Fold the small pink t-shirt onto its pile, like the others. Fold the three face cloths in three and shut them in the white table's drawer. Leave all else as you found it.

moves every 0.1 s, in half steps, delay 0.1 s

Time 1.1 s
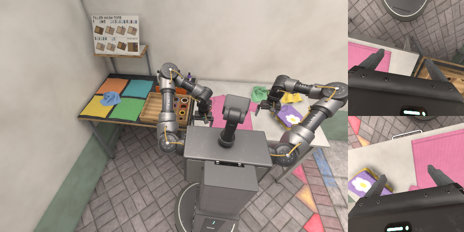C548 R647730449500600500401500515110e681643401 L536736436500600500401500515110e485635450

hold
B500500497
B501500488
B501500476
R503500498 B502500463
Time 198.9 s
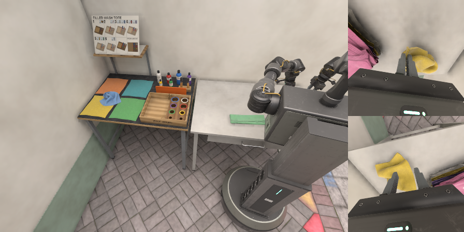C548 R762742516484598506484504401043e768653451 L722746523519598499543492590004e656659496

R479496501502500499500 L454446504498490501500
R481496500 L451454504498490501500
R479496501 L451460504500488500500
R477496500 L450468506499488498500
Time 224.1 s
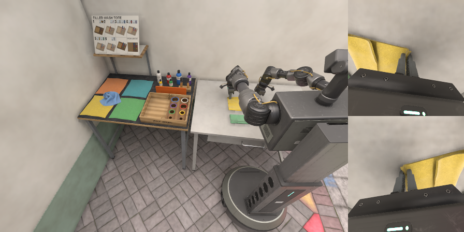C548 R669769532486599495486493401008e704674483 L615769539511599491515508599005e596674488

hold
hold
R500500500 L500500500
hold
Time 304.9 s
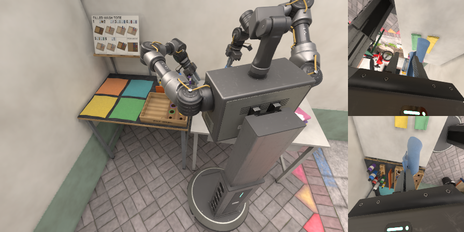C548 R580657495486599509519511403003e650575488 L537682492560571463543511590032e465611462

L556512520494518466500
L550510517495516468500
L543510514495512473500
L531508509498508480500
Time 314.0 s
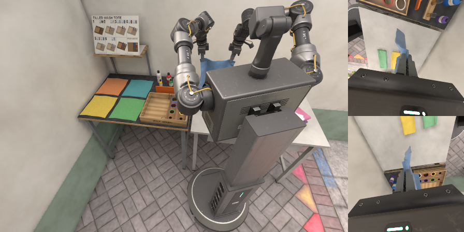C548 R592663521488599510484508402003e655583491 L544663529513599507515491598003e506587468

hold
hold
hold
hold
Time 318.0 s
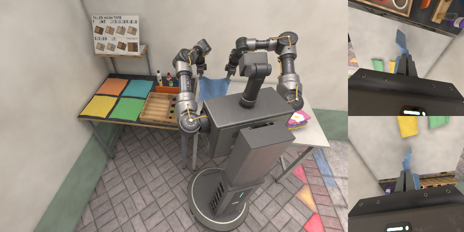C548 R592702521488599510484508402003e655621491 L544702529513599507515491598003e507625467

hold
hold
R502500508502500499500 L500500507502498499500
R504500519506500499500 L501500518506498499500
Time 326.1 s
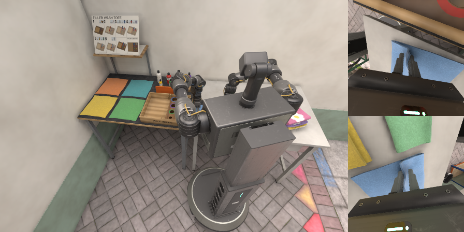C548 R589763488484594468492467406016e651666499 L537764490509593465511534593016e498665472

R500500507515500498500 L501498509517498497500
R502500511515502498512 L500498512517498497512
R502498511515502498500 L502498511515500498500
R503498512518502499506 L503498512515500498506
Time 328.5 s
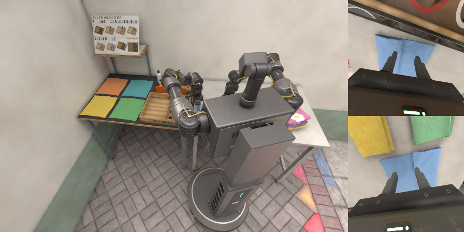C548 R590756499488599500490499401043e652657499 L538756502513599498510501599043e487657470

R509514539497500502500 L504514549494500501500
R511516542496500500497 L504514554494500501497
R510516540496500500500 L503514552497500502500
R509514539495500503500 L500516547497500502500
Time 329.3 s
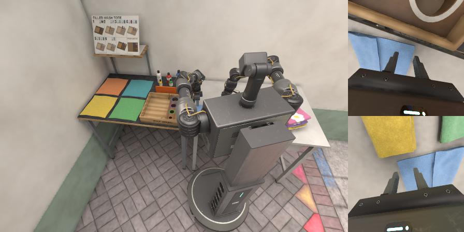C548 R593762513487599495490494401040e652662499 L539762519511599491510508599040e508666473

R500516500e492504502 L498516501500500500500
R500516500499500498500e491506501 L499518498
R500516500e491508501 L499518498
R499516498 L500514500
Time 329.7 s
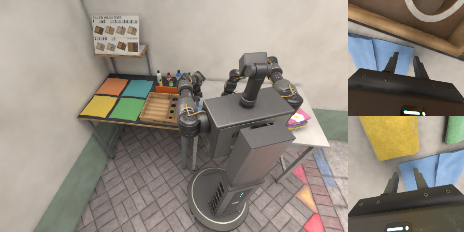C548 R593766514487599494490492401040e651664499 L539766519511599491510508599040e510669472

R499512498 L501512502500500500500
R500512500 L502512499
R501508502 L500510500
R500506500 L498506501
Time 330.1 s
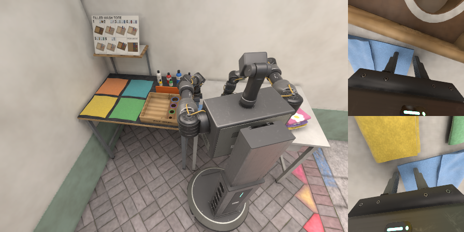C548 R593769513487599494490492401040e650665499 L539768519511599491511508599040e511671472

L500502500500500500497
hold
hold
hold
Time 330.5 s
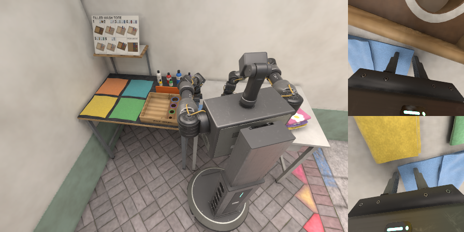C548 R593769513487599494490493401040e650665499 L539769519511599491511508599037e511671472

hold
R501502497500500500493 L498502497500500500496
R499502494500500500486 L499502494500500500490
R499502491 L498502492
R500502493500500500494 L498502492500500500493
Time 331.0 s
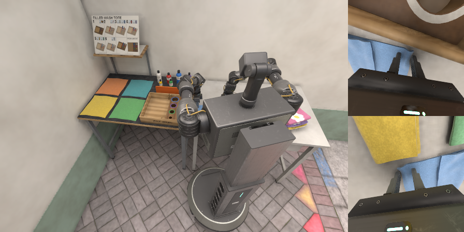C548 R593769513487599494490493401026e650665499 L539769518511599491511508599027e510671472

R500502493 L499502491
R500502493500500500493 L500502493500500500494
R499504491 L500502493
R499504491500500500496 L499504494499500498495
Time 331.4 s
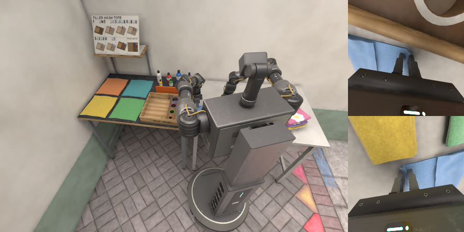C548 R593769511487599494490493401013e651666499 L539769517511599491511508599014e508670472

R499502491 L498502492
R499504494500500500497 L499504491500500500500
R499504494
R500504496500500500503 L501502497500500500497
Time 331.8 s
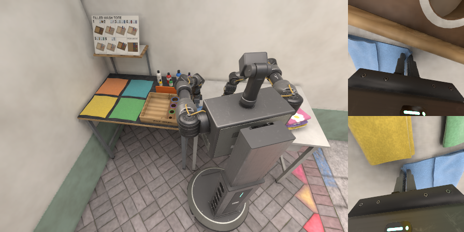C548 R593769510487599494490493401005e651666499 L539769515511599491511508599009e506670472

hold
L500504500500500500503
R500500500 L500500500
hold
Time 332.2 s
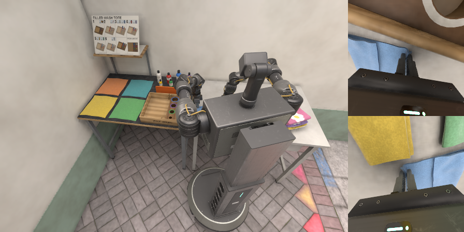C548 R593769510487599494490493401007e651666499 L539769515511599491511508599006e506669472

hold
hold
hold
R500502500500500500495 L500500500500500500495
hold
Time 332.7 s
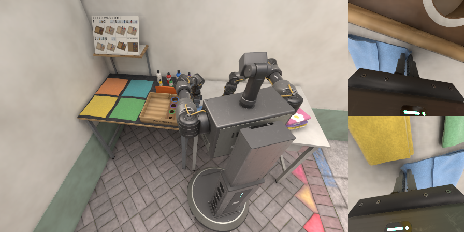C548 R593769510487599494490493401005e651666499 L539768515511599491511508599007e506669472

hold
hold
R500500500
R500496500 L500496500
R499488498 L499488498
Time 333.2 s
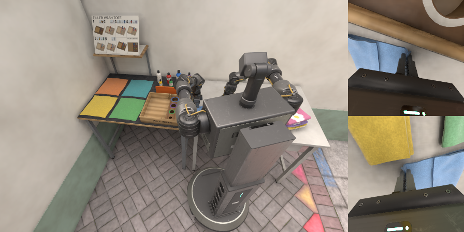C548 R593768510487599494490493401004e651665499 L539768515511599491511508599004e506669472

R500480496502500499500 L498480497502500499500
R498474492 L498474492504500500500
R497468488506500499500 L499468487506500499500
R499466482508500498500 L499466482506500499500
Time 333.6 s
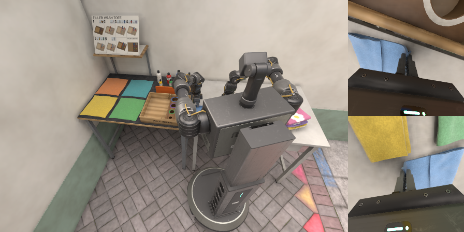C548 R592763508487599496490495401004e652662499 L539763514511599493510506599004e500665472

R498468480509500499500 L498466480509500499500
R498474480509500499500 L499472479509500499500
R499478479509500499500 L498478478511500498500
R498482478511500498500 L498482478511500498500
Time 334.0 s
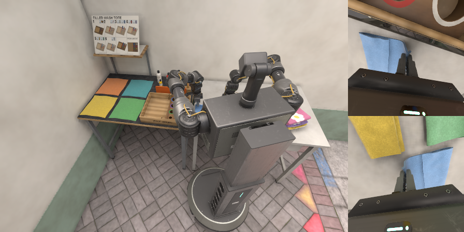C548 R592757504488599503490501401004e654658499 L538757509512599500510499599004e490660471

R496486474511500498500 L496486474511500498500
R495488473512500497500 L495486473512500497500
R495488473513502499500 L497488472512498497500
R497490472513502499500e480486502 L497490472512498497500
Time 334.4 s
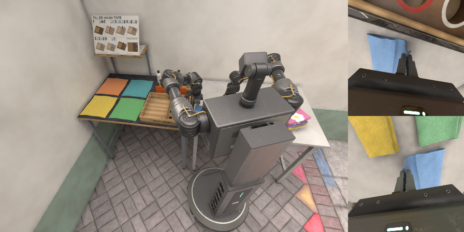C548 R591755499489599511489510401004e652657499 L537754504513599508510490599004e482658469

R498494473512500497500 L497494472513500499500
R498496473512500497500 L497496472513500499500
R495500473512500497500 L498500473511500498500e480498493
R496504474511502498500 L496504474511500498500e481500495
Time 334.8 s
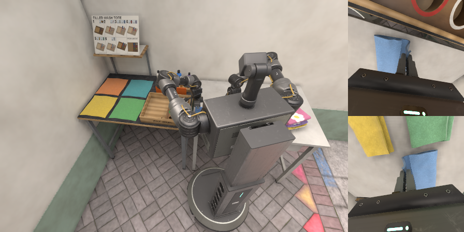C548 R591754493490597520489519402004e646655500 L537753498514598517509482598004e476657467

R498506473511502498500 L498508473511500498500e484502496
R498510473511500498500 L497510472511498498500e483510494
R496510474511500498500 L496510474511498498500
R497512476511500498500 L496514474511500498500
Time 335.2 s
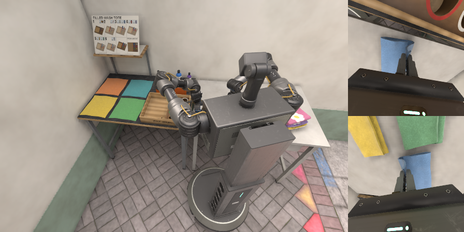C548 R590756487491596527488526404004e638657500 L536755492515596524508474596004e473659466

R497514476511500498500 L498514478509500499500
R498516478509500499500 L498516480507500500500
R498518480508502498500 L498518480507500500500
R499518482506502499500 L498520480506500499500
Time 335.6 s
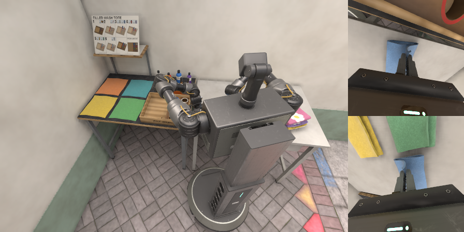C548 R590759483492594533488532406004e628661500 L536759488516594529508469595004e471662465

R498518485506500499500 L498518485506500499500
R498514489 L498516489
R500508496503500501500 L500508493503500501500
hold
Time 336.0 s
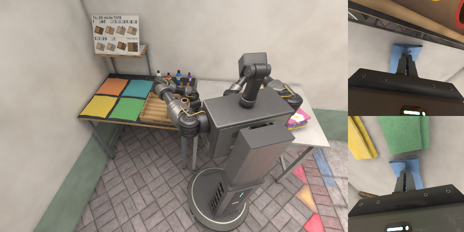C548 R589762481492593535488534407004e623664499 L535762485516593532508467594004e470666464

hold
L501500502
R500500500500500500510 L500500500500500500510
R499500498496500500504 L499500498497500499504
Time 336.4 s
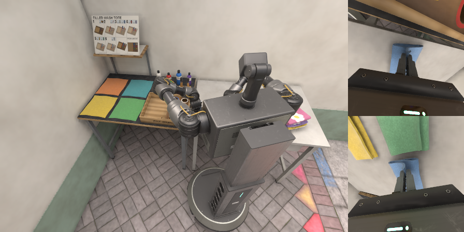C548 R589762481492593535488534407008e624664499 L536762485516593532508467594009e470666464

R500500496493500500508 L501500497493500500507
R501500495489498502500 L500500496489500502500
R499500494487498501514 L500498493488500503521
R499500491485500502500 L499498491485500502500
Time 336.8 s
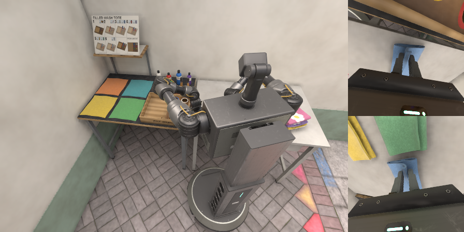C548 R590762480492596528489527405014e630664500 L536762484515595526508473596027e471665465

R498498489485500502526 L498498489485502502513
R499498487485498502500 L497500488485502502500
R499498487485498502508 L498498485485500502505
R499498487485500502500 L499498487485500502500
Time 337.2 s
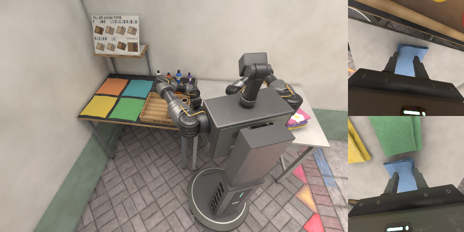C548 R589761477490598518489517402046e637664500 L535761482514598515509484598046e472663465

R499498487487500501500 L501498486487502501500
R498496485488500503500 L498498485487502501500
R497496483488498503500 L498496485488500503500
R497496483488498503500 L498494485488500503500
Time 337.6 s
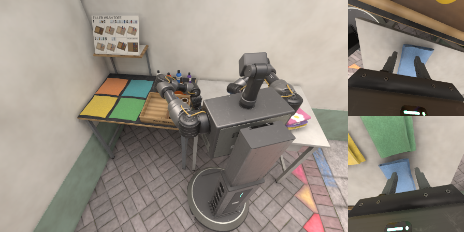C548 R589761474489599508489507401046e641664500 L535761479513599505510494599046e473662466

R498494485489500502500 L500492484489500502500e507488503
R499492487491500501500 L499492487491500501500e500488500
R498488489 L498490489e497488499
R499482494497500499500 L498484492
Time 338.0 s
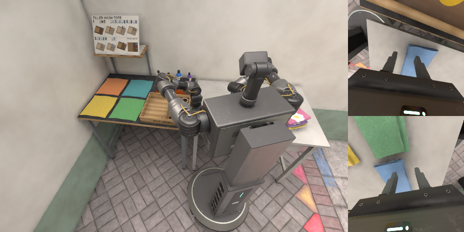C548 R589759471488599502489501401046e643663500 L535759476512599499510500599046e474660466

R500476496 L498476497
R501472497 L499472498
R501478497 L501478497
L501486497
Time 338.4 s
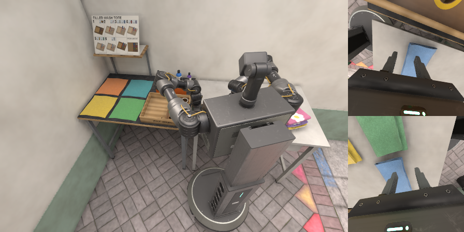C548 R589754471488599502489501401046e642659500 L535754476512599499510499600046e473657466

R500496500
hold
hold
B499500500
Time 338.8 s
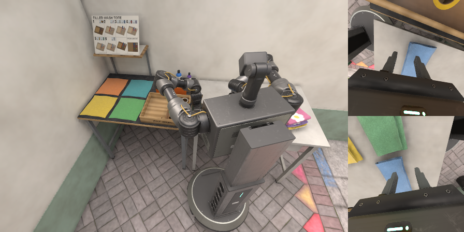C548 R589754471488599502489500401046e642659500 L534754476512599499510500600046e473656466

B490500500
B475500500
L501498495500500500500 B459500500
B450500500
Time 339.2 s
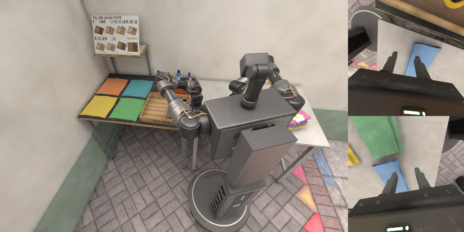C548 R590754463489599501489500401046e644659491 L536754468512599498510501600046e475656457

B447500499
L501496497 B450500499
B461500500
R498504508498500501500 B475500500
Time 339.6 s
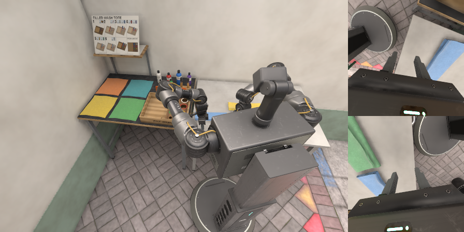C548 R595753441488599502489501401046e649659471 L541753446512599499510499599046e479656437

B491500498
B499500488
B501500473
L503500501 B500500456
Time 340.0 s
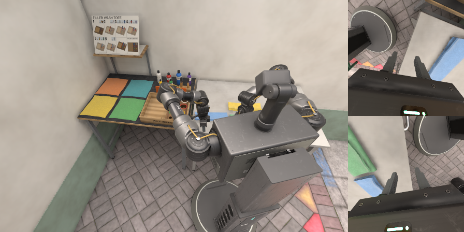C548 R598754439488599502486500401046e654659466 L545754446512599498514500599046e483656438

R505498497 L506498499500502500500 B500500444
B500500435
L502500499 B500500429
R501502502 B500500428
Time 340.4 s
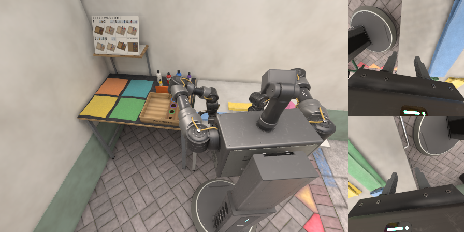C548 R616754434488599504468500405046e675659451 L565754451512599496532500595046e502656455

L500500500 B500500429
B500500437
B500500447
R497498499 L497500499 B500500459
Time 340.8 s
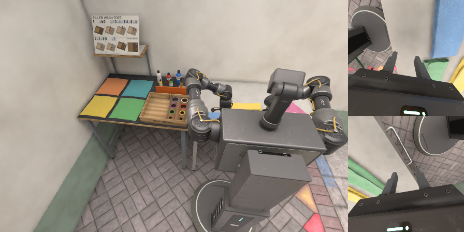C548 R633754426489599506451500413046e694659432 L586754452511599494549500587046e525656468

L496500500 B500500475
hold
R497500502 L496500500
hold
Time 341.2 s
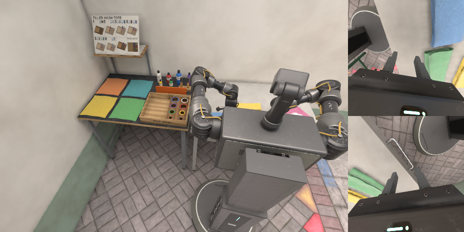C548 R636754424490599507447500415046e698659427 L590754452511599493553500585046e530656470

hold
hold
R501504497503498501500
R501508495505496501497
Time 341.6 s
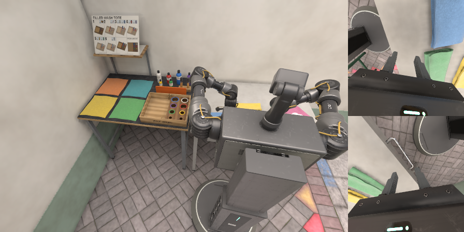C548 R636754424489599507447501415046e698659427 L590754452511599493553500585046e530656470

R503514489509494504500
R502518485512490504500
R505524481516488504500
R505528481519486505496
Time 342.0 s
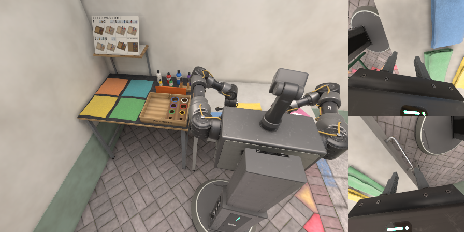C548 R637758421486598515453507412043e701665425 L590754452511599493553500585046e530656470

R505532481521484504500
R504532484521484504500
R507532484523484503500
R507530489522486501495
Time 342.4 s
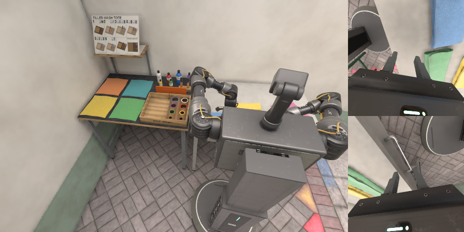C548 R638764418481594528463519409039e708678417 L590754452511599493553500585046e530656470

R507530491523486500500
R505532497523486500497
R507532496521486497500
R505528497521488497500
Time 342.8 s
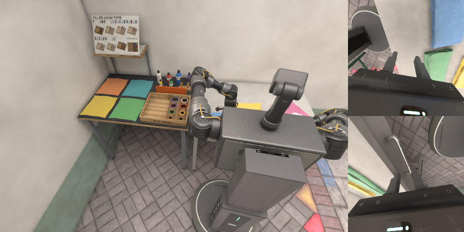C548 R639771417479589540473533410031e719694399 L590754452511599493553500585046e530656470

R503526498521488497500
R508526498520490495500
R509522499520490495497
R510520501519490496500
